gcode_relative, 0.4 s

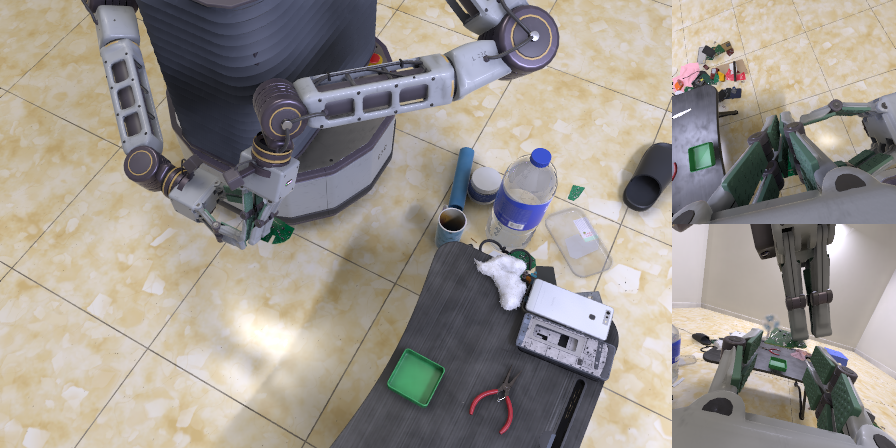R 480 258 494, 1 100 1, 100 -1 0, 64. L 504 297 538, 46 -1 -89, -2 -100 0, 3. Camera 903 705 1500, -43 -26 -86, -50 86 -2

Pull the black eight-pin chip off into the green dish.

T1 G91 G1 X0.9 Y28.5 Z-0.8 A-0.2 B-0.2 C0.1 S64.2
T2 G91 G1 X0.0 Y0.0 Z0.0 A0.0 B0.0 C0.0 S0.3
